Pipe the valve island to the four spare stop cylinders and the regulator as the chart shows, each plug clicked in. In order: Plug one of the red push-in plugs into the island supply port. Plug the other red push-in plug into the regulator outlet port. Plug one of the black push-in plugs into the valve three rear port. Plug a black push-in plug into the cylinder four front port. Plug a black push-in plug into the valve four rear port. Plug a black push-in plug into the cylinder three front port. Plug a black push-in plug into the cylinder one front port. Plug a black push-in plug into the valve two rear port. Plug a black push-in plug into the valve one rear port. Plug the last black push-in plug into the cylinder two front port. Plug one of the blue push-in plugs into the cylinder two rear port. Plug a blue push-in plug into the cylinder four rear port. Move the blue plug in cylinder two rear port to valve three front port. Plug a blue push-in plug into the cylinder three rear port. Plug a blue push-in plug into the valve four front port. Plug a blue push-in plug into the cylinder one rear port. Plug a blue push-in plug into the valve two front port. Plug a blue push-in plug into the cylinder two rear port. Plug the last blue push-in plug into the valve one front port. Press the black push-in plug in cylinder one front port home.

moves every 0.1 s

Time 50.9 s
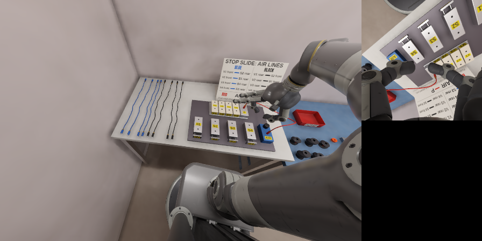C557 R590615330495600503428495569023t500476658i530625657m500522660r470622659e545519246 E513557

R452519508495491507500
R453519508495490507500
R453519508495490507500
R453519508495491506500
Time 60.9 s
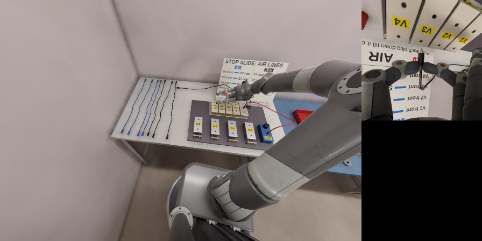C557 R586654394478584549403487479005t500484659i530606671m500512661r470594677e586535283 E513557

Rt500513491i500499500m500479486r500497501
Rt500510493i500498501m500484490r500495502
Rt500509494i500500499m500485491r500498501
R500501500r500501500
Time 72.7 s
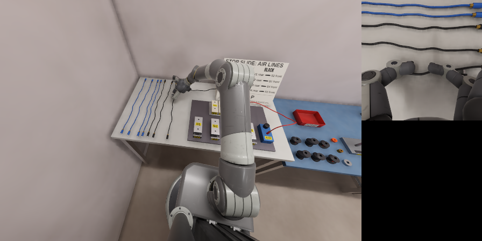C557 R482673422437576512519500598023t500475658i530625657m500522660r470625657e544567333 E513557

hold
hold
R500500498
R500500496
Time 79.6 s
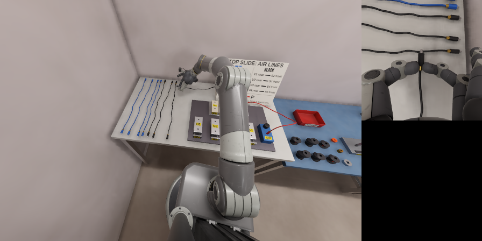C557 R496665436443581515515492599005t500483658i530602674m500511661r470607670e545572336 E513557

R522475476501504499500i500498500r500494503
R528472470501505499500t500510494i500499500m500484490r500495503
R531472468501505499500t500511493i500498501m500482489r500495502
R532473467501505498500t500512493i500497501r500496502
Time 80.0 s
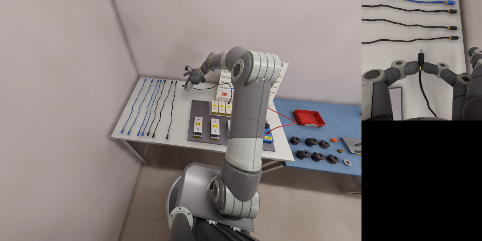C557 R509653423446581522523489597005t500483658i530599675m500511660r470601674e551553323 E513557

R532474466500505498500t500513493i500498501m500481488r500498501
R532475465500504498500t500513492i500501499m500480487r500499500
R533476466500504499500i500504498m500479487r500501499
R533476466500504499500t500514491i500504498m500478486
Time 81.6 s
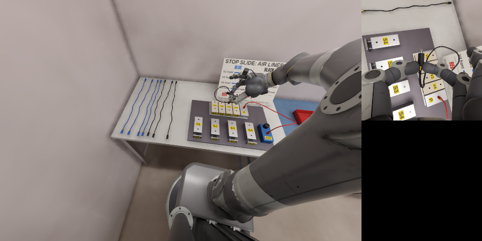C557 R568615363451578538540481590004t500483659i530596675m500511661r470597675e553520263 E513557

R537481465500500502500
R537482466501499502500i500499501r500498501
R537482466
R537484465
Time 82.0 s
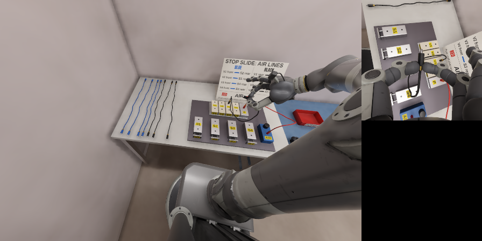C557 R584607348450577539540480589004t500484659i530595676m500511661r470595676e552519257 E513557

R538486465
R539489464499500499500
R538494465498499497500
R534505468496499494500
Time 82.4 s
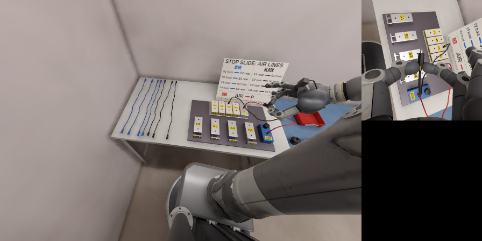C557 R600603332452579539539480590004t500483659i530595676m500511661r470595676e553519256 E513557

R529517473493499490500
R518528484491499486500
R507533495490499484500
R501532500491499483500
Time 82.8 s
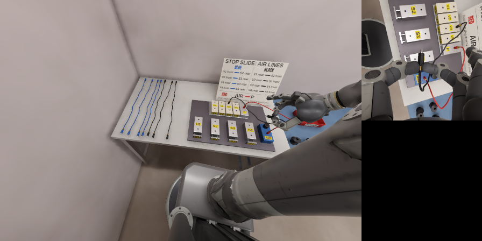C557 R607616326469591527535484592004t500483659i530595676m500511661r470595676e553519255 E513557

R500529501491499482500
R500525501492500481500
R499523502493500481500
R499520502494500482500
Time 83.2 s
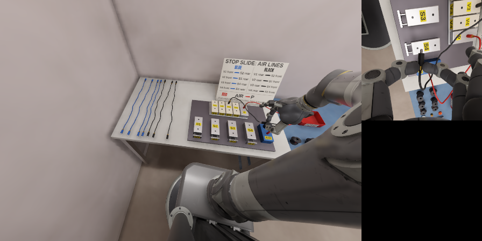C557 R607627326494598517530486594004t500483659i530595676m500511661r470595676e548519252 E513557

R499518501494500482500
R499516501494500481500
R498516502494500481500
R498518503494500481500
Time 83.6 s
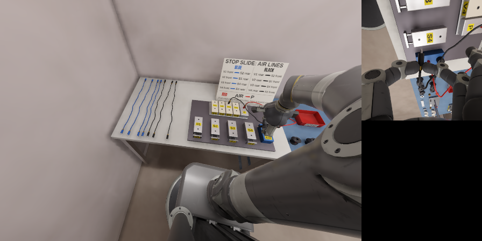C557 R607635326520598508527487595004t500483659i530595676m500511661r470595676e544518250 E513557

R500521502494500481500
R500523502495499481500
R500526502495499482500
R501527502495500484500
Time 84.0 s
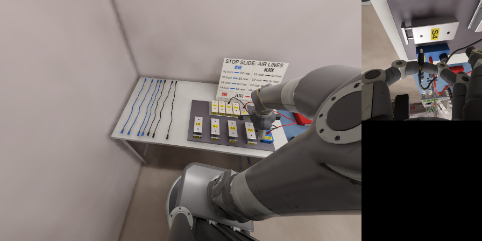C557 R608646326545589500524488596004t500484659i530595676m500511661r470595676e546519256 E513557

R502526503496500486500
R502521503498499489500
R502516503498499492500
R501509502
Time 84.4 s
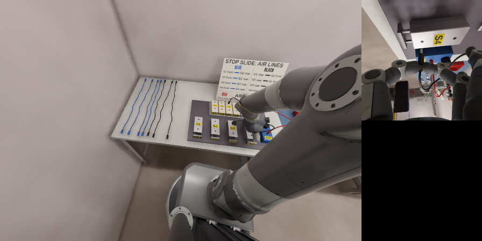C557 R609654326557582497521489597004t500484659i530595676m500511661r470595676e553521267 E513557

Rt500517488i500499500m500473481r500499500
Rt500514490i500496502m500478485r500496502
Rt500511493i500494502m500483489r500494502
Rt500509494i500497501m500485491r500497501
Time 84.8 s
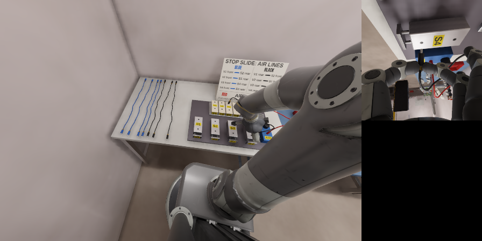C557 R609654327558582497521488597004t500483659i530591678m500511661r470591678e553521268 E513557

R501500500i500501500r500501500
R501502500499500499500i500503499r500503499
R501505500
R501508501498500499500
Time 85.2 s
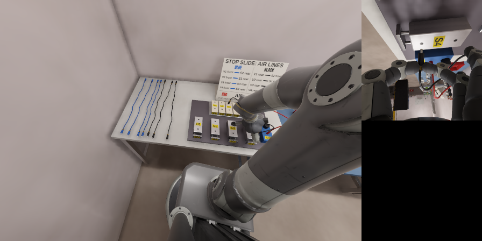C557 R609656327558581496521489597005t500483659i530593677m500511661r470593677e554521270 E513557

R501508501497500500500i500502499r500501499
R501507501498500500500
R501506500
R502504499
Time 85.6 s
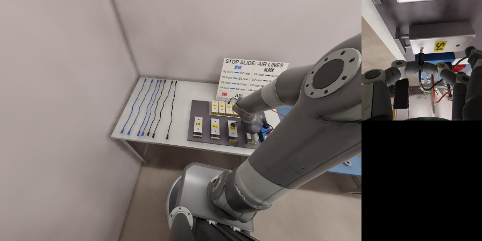C557 R610659327558581494521492597005t500483659i530594676m500511661r470593676e556523274 E513557

R503503499
R503503499
R503504500
R501503500
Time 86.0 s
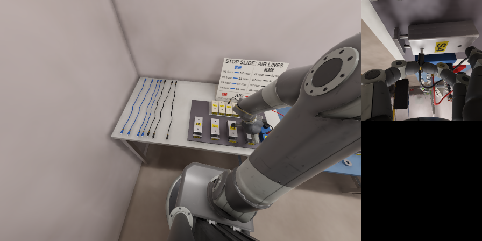C557 R611660327559581494521492597005t500483659i530594676m500511661r470594676e558523275 E513557

R499502500t500510493m500484490r500501500
R497500500500500505500t500512492m500481488
R496499501500500510500t500514491m500479486
R496499501501499512500t500516490m500476484
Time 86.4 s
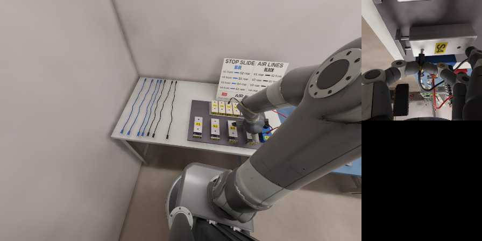C557 R610660327551586494522494597005t500483659i530594676m500511661r470595676e557523274 E513557

R496499502501499512500t500517488m500474481
R497500502501499512500t500519487m500472479
R498500502502499512500
R498500502502500512500
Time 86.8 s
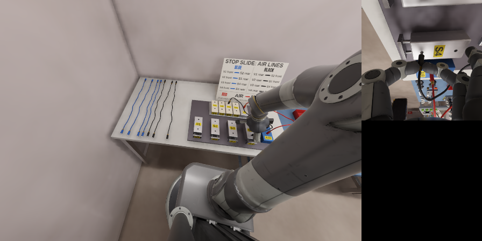C557 R609660328535594497522495598004t500483659i530594676m500511661r470595676e558522269 E513557

R497500503501500513500
R497501503501499513500
R498502503502499511500
R499503502502500507500
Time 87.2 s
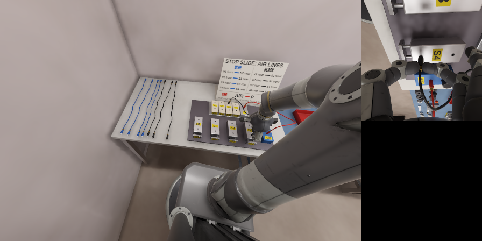C557 R607659329519598498521497598004t500483659i530594676m500511661r470595676e561522268 E513557

R499505501
R499506501500500501500
R498507501
R498508501
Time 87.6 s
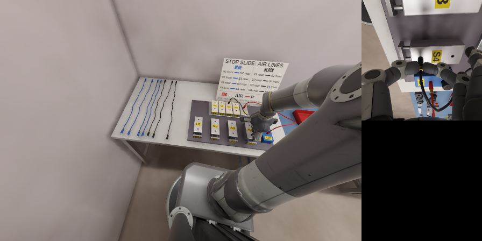C557 R607660329518598498521498598005t500483659i530594676m500512661r470595676e562522269 E513557

R498509500
R500507500
R502504500
hold
hold
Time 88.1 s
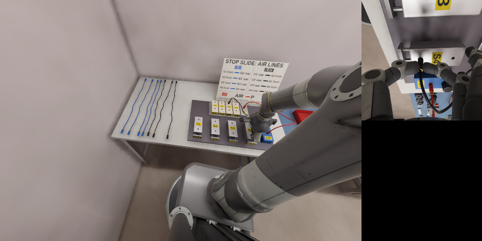C557 R607661329518598498521498598005t500483659i530594676m500511661r470595676e563522269 E513557

R500500501
hold
hold
R501501500
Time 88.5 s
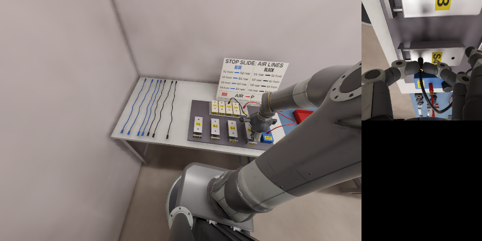C557 R607661329518598498522498598005t500483659i530594676m500511661r470595676e562522269 E513557

R500500500
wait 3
Rt500514491m500479486
Rt500504498m500493497
Rt500499500m500501500
Rt500497500m500502500
Rt500496500m500504500
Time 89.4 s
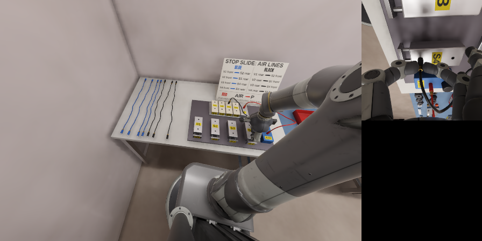C557 R607661329518598498521498598007t500482659i530594676m500512661r470595676e562522269 E513557

Rt500495500m500505500
Rt500499500i500513494m500505500r500512494
Rt500501499i500520489m500503499r500517491
R500499500t500498499i500523486m500504499r500517490
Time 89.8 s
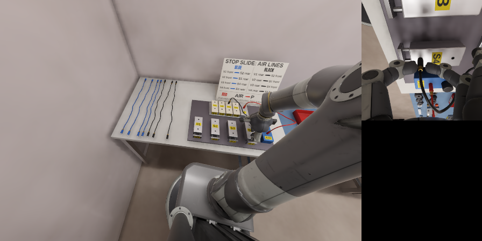C557 R607661329518598498521498598014t500480659i530608669m500517660r470607670e562522269 E513557

R498494500t500496499m500505499r500516489
R496487499498500501500i500512491m500505500r500514489
R492474496494500502500i500507494r500511491
R489465494490500502500
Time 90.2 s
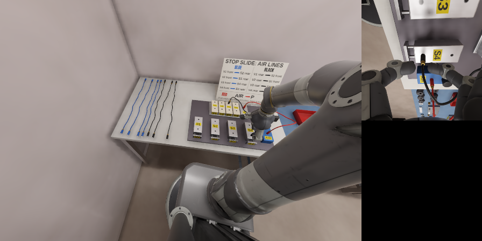C557 R604653327516598493521503598022t500476658i530623659m500522660r470622659e558521266 E513557

R489465491486500503500i500503497r500503497
R490469489482501504500r500502499
R492468489480501505500
R492464489481500505500
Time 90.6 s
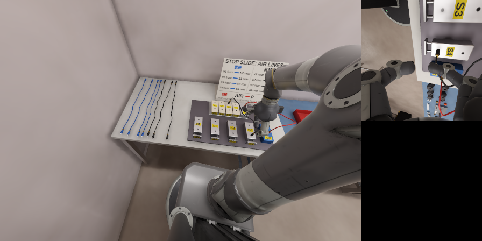C557 R600638322511594469521529594023t500476658i530625657m500522660r470626656e557521266 E513557

R492457489483500504500
R493452490485500503500
R494449492488500502500
R496448495492500502500
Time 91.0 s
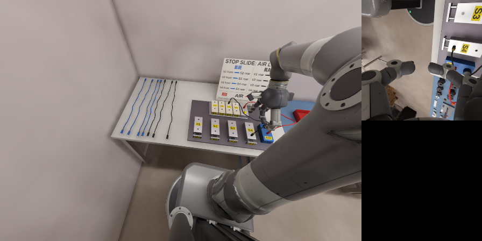C557 R597616318508588453519545587023t500476658i530625657m500522660r470625657e555521266 E513557

R498447500497499502500
R500450508501498503500
R502459521505495506500
R502471531507491509500
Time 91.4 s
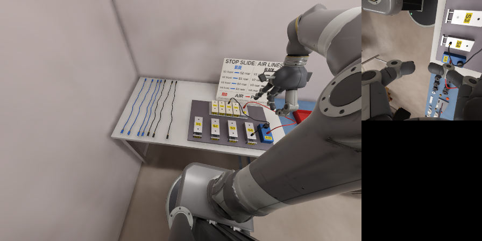C557 R597597324504591458510542590023t500476658i530625657m500522660r470625657e553520264 E513557

R495487530508488510500
R484501524508486509500
R473511517508485508500
R467517512507485508500
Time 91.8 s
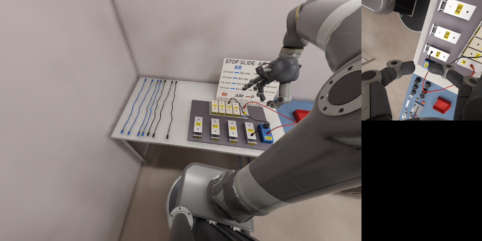C557 R588598334499595469485531594023t500476658i530625657m500522660r470625657e553520264 E513557

R463521508506485508500
R460525506506484508500
R457527504505484508500
R456527502504484507500
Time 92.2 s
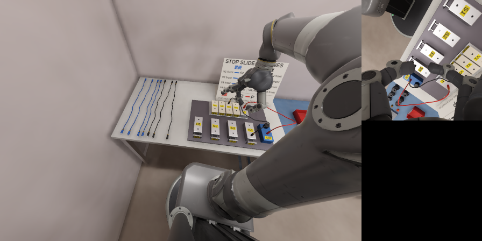C557 R570609336495597474459521589023t500476658i530625657m500522660r470625657e549519261 E513557

R455528501504485507500
R455528501504485508500
R455528501503485508500
R456527502502485508500
